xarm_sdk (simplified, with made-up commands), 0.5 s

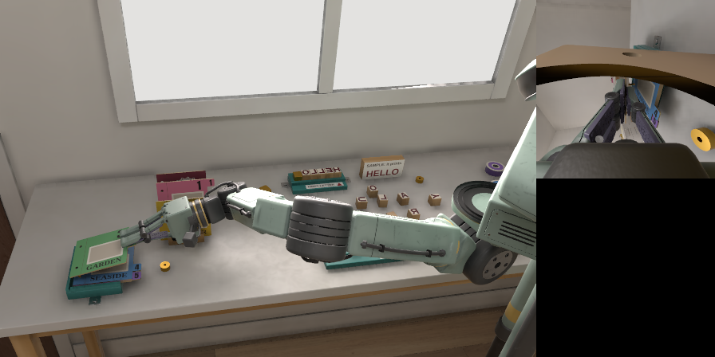R 860 303 80, 61 76 -22, -16 -15 -98, 1. Base. Camera 183 800 815, 44 -68 -58, -83 -56 2
arm.set_servo_cartesian([859.9, 302.6, 80.1, -102.7, 1.6, -38.7])
arm.set_gripper_position(9)
base.move(0.0, 0.0, 0.0)

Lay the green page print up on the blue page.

arm.set_servo_cartesian([860.1, 302.7, 66.9, -102.7, 1.7, -38.7])
arm.set_gripper_position(0)
base.move(0.0, 0.1, 0.0)
